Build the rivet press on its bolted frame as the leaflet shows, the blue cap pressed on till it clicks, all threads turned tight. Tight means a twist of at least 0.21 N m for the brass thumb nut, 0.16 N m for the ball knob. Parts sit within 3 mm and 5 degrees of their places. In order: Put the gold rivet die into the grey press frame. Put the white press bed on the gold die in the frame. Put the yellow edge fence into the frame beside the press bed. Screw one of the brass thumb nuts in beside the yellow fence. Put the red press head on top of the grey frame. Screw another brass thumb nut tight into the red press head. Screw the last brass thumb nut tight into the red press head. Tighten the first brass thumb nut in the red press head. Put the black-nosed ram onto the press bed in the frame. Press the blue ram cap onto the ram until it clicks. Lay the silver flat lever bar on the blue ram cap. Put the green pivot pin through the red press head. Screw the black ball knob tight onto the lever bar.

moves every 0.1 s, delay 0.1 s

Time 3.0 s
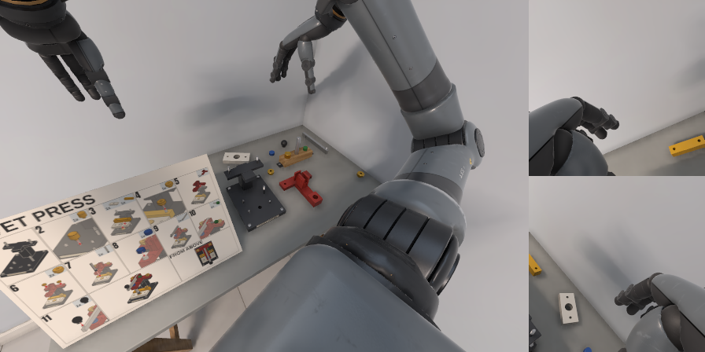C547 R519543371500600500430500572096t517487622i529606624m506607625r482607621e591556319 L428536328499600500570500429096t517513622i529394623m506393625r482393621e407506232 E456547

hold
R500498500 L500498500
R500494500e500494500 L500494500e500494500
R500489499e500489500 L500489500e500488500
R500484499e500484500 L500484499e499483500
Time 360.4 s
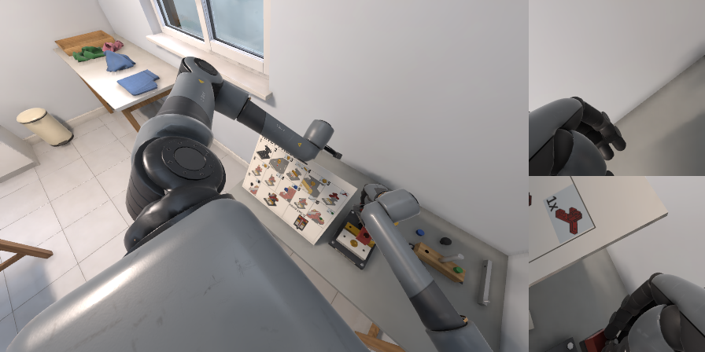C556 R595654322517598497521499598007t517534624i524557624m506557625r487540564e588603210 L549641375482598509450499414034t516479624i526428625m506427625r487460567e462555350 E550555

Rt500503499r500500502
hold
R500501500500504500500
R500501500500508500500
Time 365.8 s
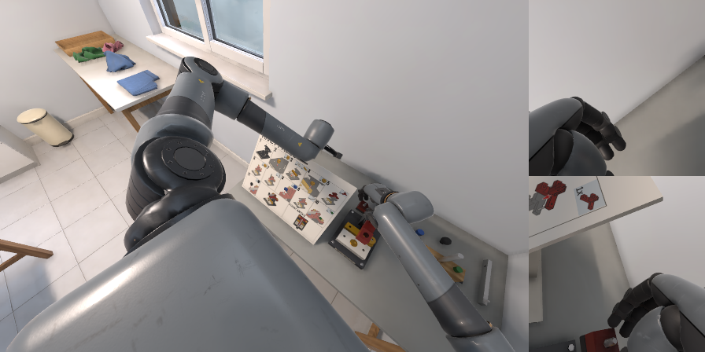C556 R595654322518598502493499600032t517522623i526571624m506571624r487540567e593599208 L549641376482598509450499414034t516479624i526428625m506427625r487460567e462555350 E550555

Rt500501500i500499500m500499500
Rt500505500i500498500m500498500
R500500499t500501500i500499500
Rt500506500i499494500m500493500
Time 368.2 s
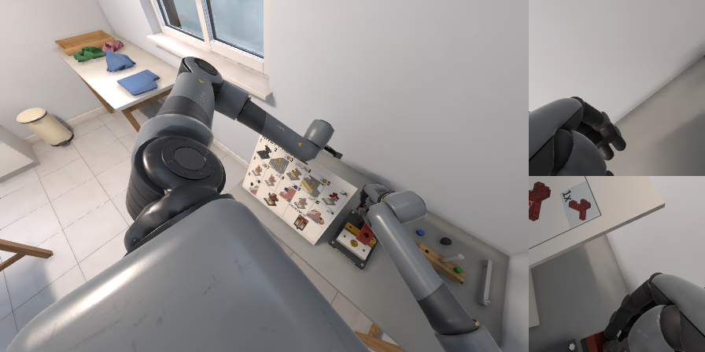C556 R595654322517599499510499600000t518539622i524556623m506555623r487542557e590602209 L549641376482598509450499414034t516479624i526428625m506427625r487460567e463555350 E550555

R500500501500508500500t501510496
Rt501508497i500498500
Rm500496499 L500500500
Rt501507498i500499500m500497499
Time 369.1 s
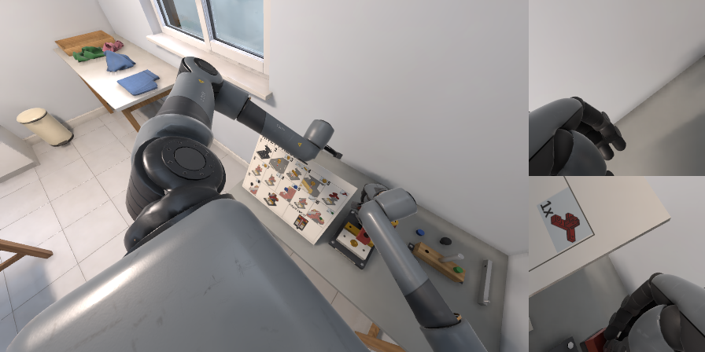C556 R595653322517598496527499596000t517540622i524555623m506555623r487542557e587605211 L549641375482598509450499414034t516479624i526428625m506427625r487460567e462555350 E550555

R500500500r500500501
Ri500499500
R500500500500501500500t500501500i500499500m500499500r500500502
R500501500500505500500r500499503
R500501500500508500500t500499500i500501500r500499504
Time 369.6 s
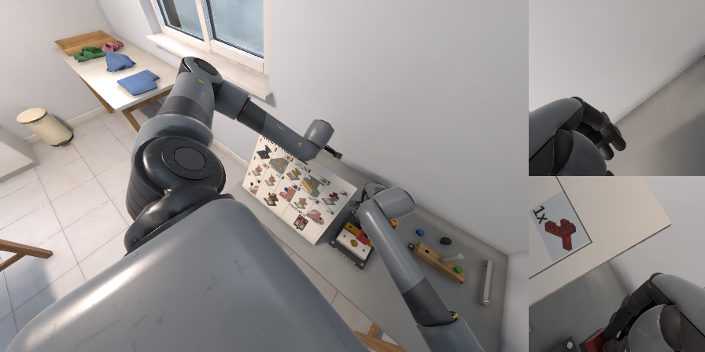C556 R595653322517598495530500595000t517539623i524556624m506555624r487542558e586605212 L549641375482598509450499414034t516479624i526428625m506427625r487460567e462555350 E550555

R500501500500506500500m500500501
Rr500499503
hold
Rm500500499r500499502
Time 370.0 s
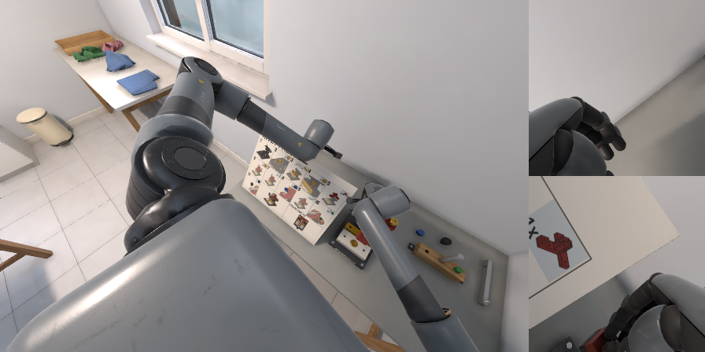C556 R595653322516598494538499593002t517537623i524556624m506556625r487541562e584606213 L549641375482598509450499414034t516479624i526428625m506427625r487460567e463555350 E550555

R500500499500501500500m500500499r500500502
R500500500500505500500t500499500
R501500500500509500500
Rr500500501
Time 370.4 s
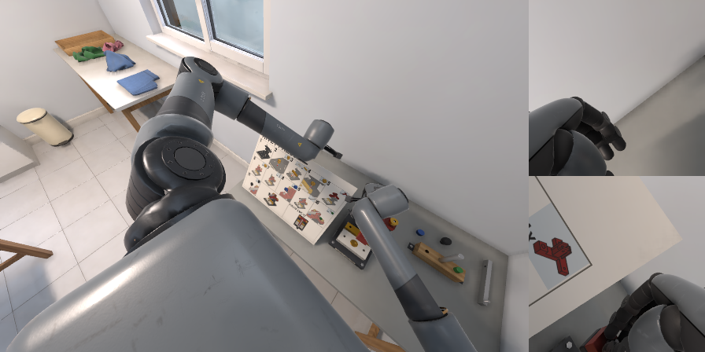C556 R594653322516599493542499591003t517537623i524556624m506557624r487541565e584606213 L549641375482598509450499414034t516479624i526428625m506427625r487460567e462555350 E550555

R500500500i500501501m500501500r500500502
Ri500502501
hold
hold
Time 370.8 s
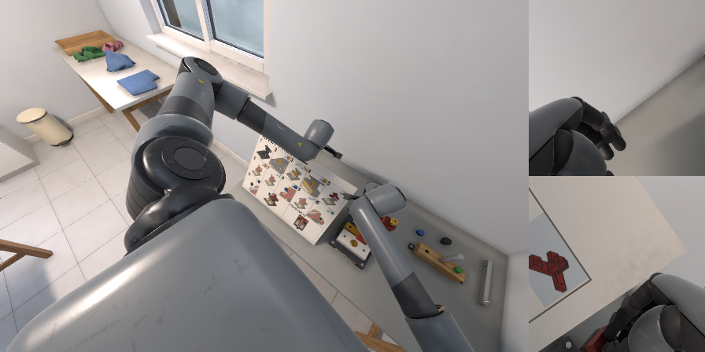C556 R595653323516599493545499589004t517537623i524557625m506558625r487541566e583607214 L549641375482598509450499414034t516479624i526428625m506427625r487460567e462555350 E550555

R501500500500505500500
R501500500500510500500e496499507
R500501500i500502501
Ri500502500
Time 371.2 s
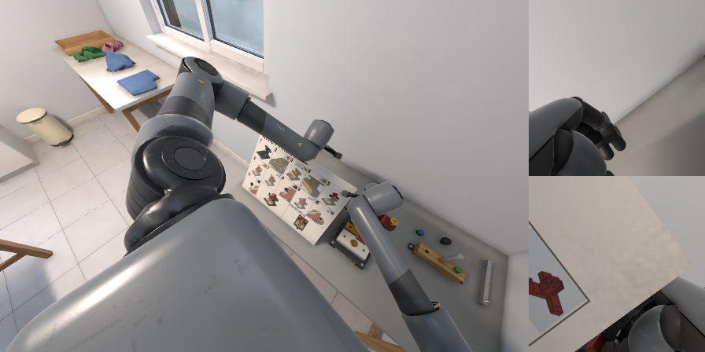C556 R595654323515599491553500585005t517537623i524558625m506559625r487541566e582607215 L549641375482598509450499414034t516479624i526428625m506427625r487460567e463555350 E550555

Ri500501500m500498500
hold
R500501500499501500500m500498499
R500501500499505500500m500498499
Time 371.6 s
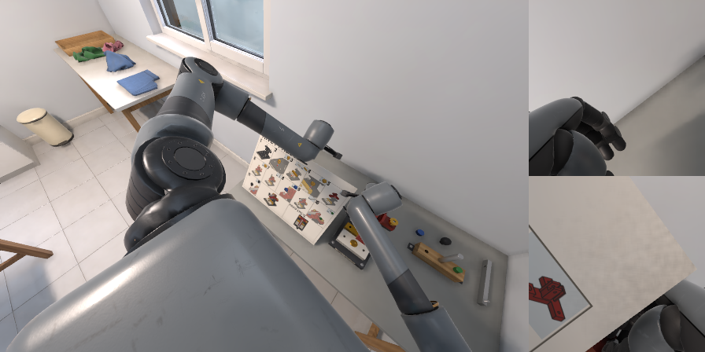C556 R595654323515599491553499585005t517537623i524558625m506558625r487541566e581607216 L549642375482598509450499414034t516479624i526428625m506427625r487460567e462555350 E550555

R500501500500509500500
R501501499500507500500
R501500499m500498499
hold
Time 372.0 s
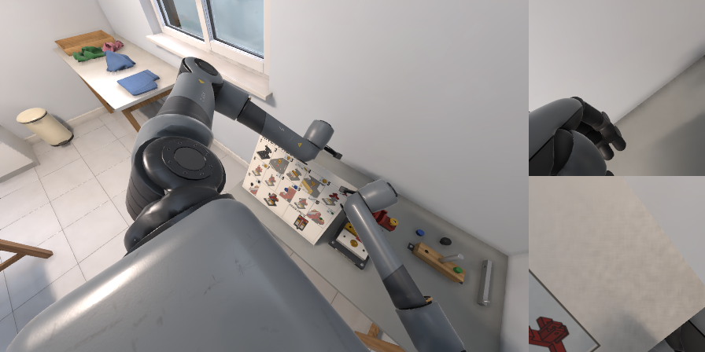C556 R595654323514598490560500580005t517537623i524557624m506558625r487541566e580607218 L549642375482598509450499414034t516479624i526428625m506427625r487460567e463555350 E550555

hold
Rt500493500i501509500m500505499
Rt500487501i502516500m500513500
Rt500486500i502520499m500517499
Rt500490500i502517499m500515499
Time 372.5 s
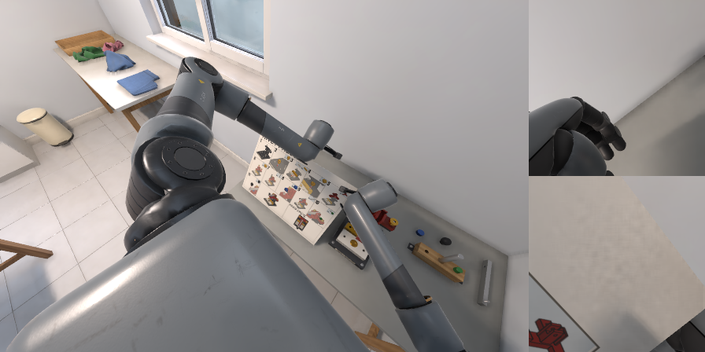C556 R595654323514598489560500580015t517531623i525563624m506563624r487541566e580607218 L549642375482598509450499414034t516479624i526428625m506427625r487460567e463555350 E550555

Ri501509500m500505500
Ri500498501m500499501
Ri499494501
Ri499494501
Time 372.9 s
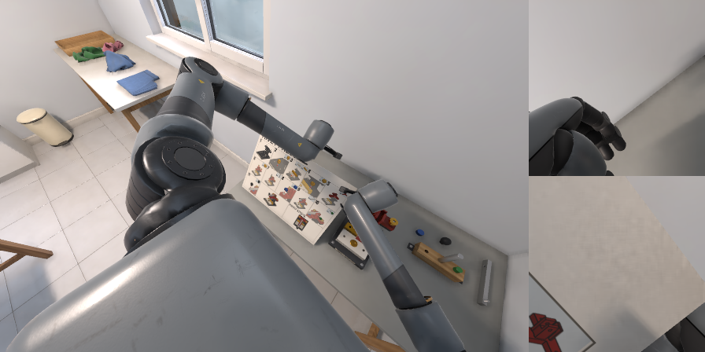C556 R595654323514598489560500580038t517522623i526579624m506575624r487541566e580607218 L549642375482598509450499414034t516479624i526428625m506427625r487460567e462555350 E550555

Rm500499500
Ri500498500
hold
R500500500500489500500t500501500i500498500
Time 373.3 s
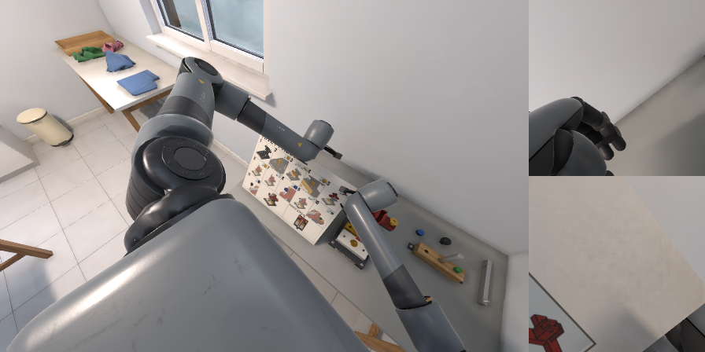C556 R595654323514598489560500580035t517521623i526572625m506572624r487541566e580607218 L549642375482598509450499414034t516479624i526428625m506427625r487460567e462555350 E550555

R500500499500470500500t500505499i500496499m500497499r500500499
R501500497500457500500t500502500i500499500m500499500r500499500e530487475
R502500497501453500500t500500501i500501500
R502499498501463501500t500498501r500500501
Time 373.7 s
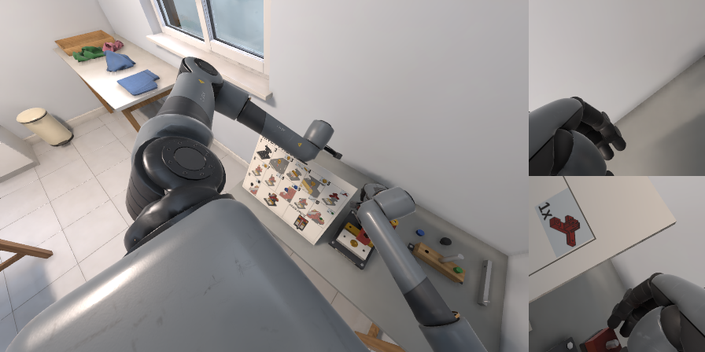C556 R595654322518598497518500598030t517524623i526570624m506571624r487540566e587604212 L549641375482598509450499414034t516479624i526428625m506427625r487460567e463555350 E550555

R501499499501482501500
hold
hold
hold
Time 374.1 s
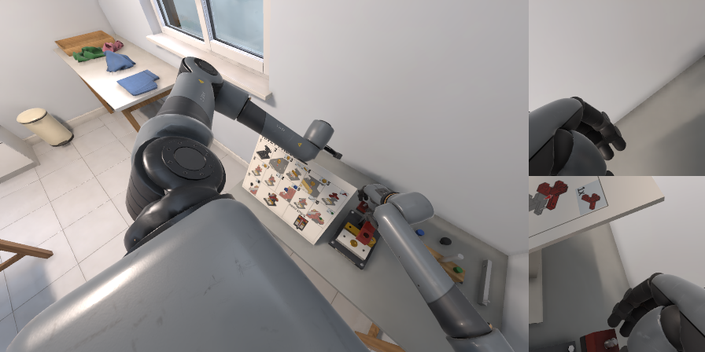C556 R595654322518598503493499600033t517522624i526571625m506571624r487540567e593599208 L549641375482598509450499414034t516479624i526428625m506427625r487460567e462555350 E550555

R500500499t500501500i500499500m500499500
R500500499t500504500i500497500m500498500
Rt500509500i499492500m500492500
Rt500513500i499488500m500488500
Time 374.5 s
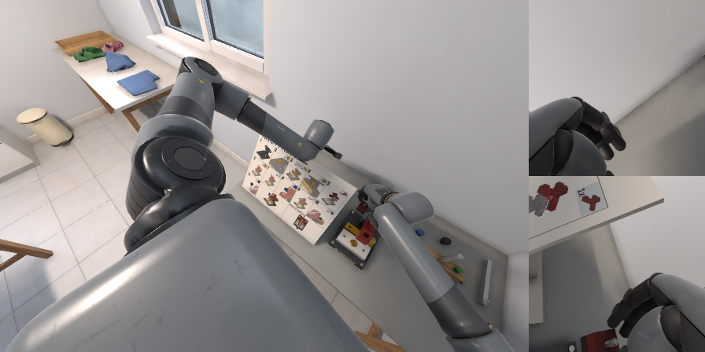C556 R595654322518598503493499600029t517524624i526570625m506570624r487540567e593599208 L549641375482598509450499414034t516479624i526428625m506427625r487460567e462555350 E550555

Rt500508500i499491500m500491500
Rt501510497i500495498m500496498r500500499
Rt502522492i499489496m500490496r500500497
Rt504532485i499484494m500485493
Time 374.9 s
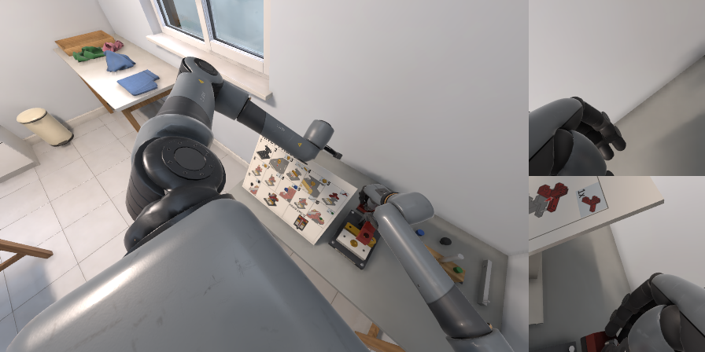C556 R595654322518598502493499600006t517537623i525559624m506560623r487540567e594599208 L549641375482598509450499414034t516479624i526428625m506427625r487460567e463555350 E550555

Rt504530484i499484494m500485493r500500497
Rt504527485m500491495r500500497
Rt503522489i499488495m500499500r500500497
Rt502516493i500494498m500501502r500500497
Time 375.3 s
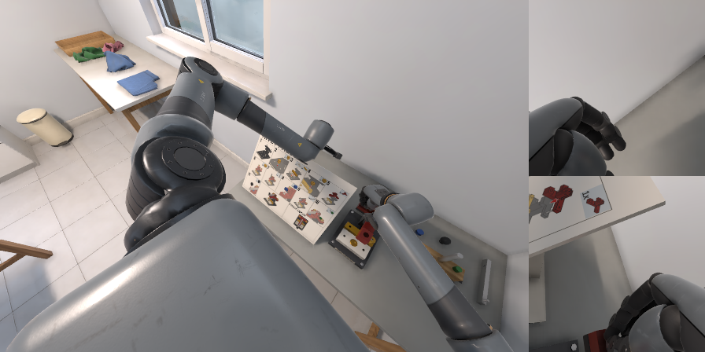C555 R595654322517598502493499600000t517546620i524552622m506548618r487540563e594600208 L549641376482598510450499414034t516479624i526428625m506427625r487460567e463555351 E550555

R502501504t502511496i500495499m500502503r500500497
Rt501507498i500497499m500505503 L500501502
Rt501504499i500498499m500507504r500501497
Rt500499501i500502501m500509505
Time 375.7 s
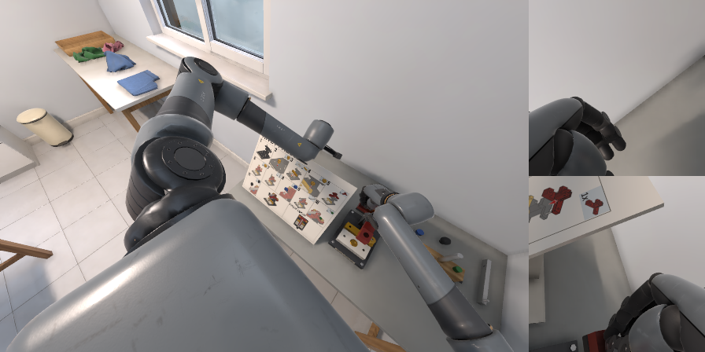C555 R595653322518598502493499600000t518544621i524553623m506548620r487540559e594600208 L549641376482598510450499414034t516479624i526428625m506427625r487460567e463555350 E550555

R502502503 L502501501
Rt499497501i500503501m500508504r500501500
R501503502499504500500i500503501r500500502 L501501501
R501503502499509500500t498497501r500500503
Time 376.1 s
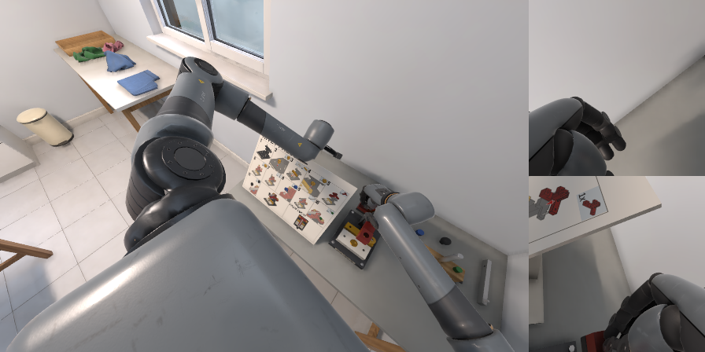C556 R595653322518598502494499600000t519541622i524554623m506552622r487542558e594599208 L549641376482598510450499414034t516479624i526428625m506427625r487460567e463555350 E550555

R500503502500512500500i500502501m500505502r500499504
R500501501500513500500t499499500
R500500500500512500500r500499503
R500500501500512500500t500498500i500502500r500499505
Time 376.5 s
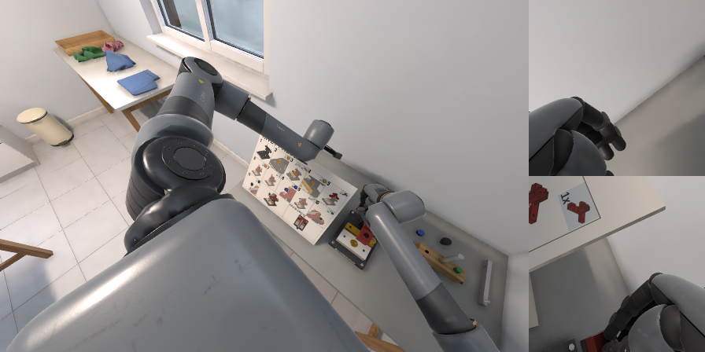C556 R595654322517598499512499599003t517538623i524556624m506558624r487541562e590602209 L549641375482598509450499414034t516479624i526428625m506427625r487460567e462555350 E550555

R500500501500508499500i500502500
R500500500500503499500i500502500
R500500500
hold
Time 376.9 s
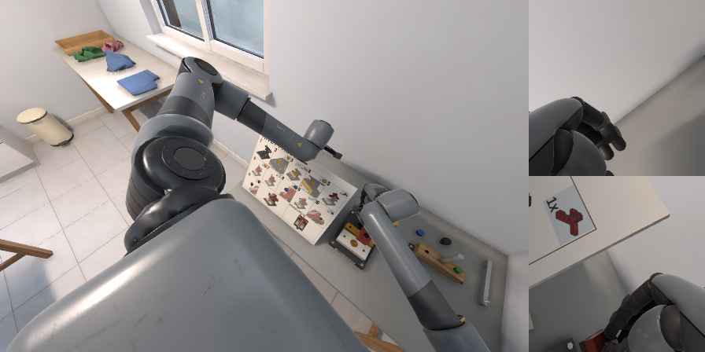C556 R595654322518598497521499598005t517536623i524558624m506558624r487540566e588604210 L549641375482598509450499414034t516479624i526428625m506427625r487460567e462555350 E550555

hold
R500500500500504500500
R500500500500509500500
R500500500500507500500
L500500500
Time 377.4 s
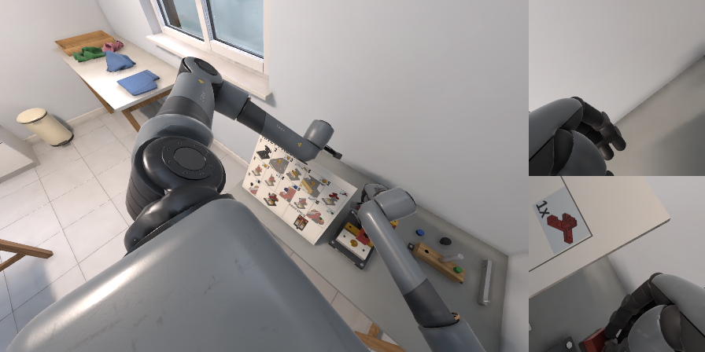C556 R595654322517598496529499596006t517536623i524558624m506558624r487540566e586605211 L549641375482598509450499414034t516479624i526428625m506427625r487460567e462555350 E550555

hold
hold
hold
R499500500500505500500
R499500501500509500500
